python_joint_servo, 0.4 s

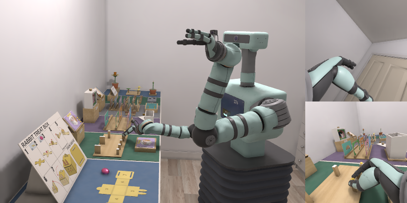R joints 8 21 12 95 -10 -78 150, 475 -542 45, 77 -27 -58, -34 -94 -1, 1, tips 13 29 104, 14 48 106, 6 37 56. L joints 78 14 22 122 10 -104 100, 490 316 676, 98 -17 9, -13 -94 -33, 81, tips 13 10 103, 18 -89 104, 3 -89 105. Torso joints 293. Base. Camera 838 1103 709, -30 -92 -26, -95 30 4
right.servo_j([0.131, 0.372, 0.211, 1.658, -0.171, -1.362, 2.626])
right.gripper.move(0.001)
right.move_thumb(0.013, 0.029, 0.104)
right.move_index(0.014, 0.048, 0.106)
right.move_middle(0.006, 0.037, 0.056)
left.servo_j([1.356, 0.238, 0.377, 2.129, 0.182, -1.815, 1.751])
left.gripper.move(0.081)
left.move_thumb(0.013, 0.010, 0.103)
left.move_index(0.018, -0.089, 0.104)
left.move_middle(0.003, -0.089, 0.105)
torso.move(0.293)
base.move(0.000, 0.000, 0.000)

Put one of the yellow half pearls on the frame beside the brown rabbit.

right.servo_j([0.032, 0.351, 0.214, 1.806, -0.144, -1.413, 2.622])
right.gripper.move(0.000)
right.move_thumb(0.013, 0.034, 0.103)
right.move_index(0.014, 0.044, 0.105)
right.move_middle(0.006, 0.037, 0.057)
left.servo_j([1.362, 0.239, 0.378, 2.129, 0.183, -1.819, 1.750])
torso.move(0.292)
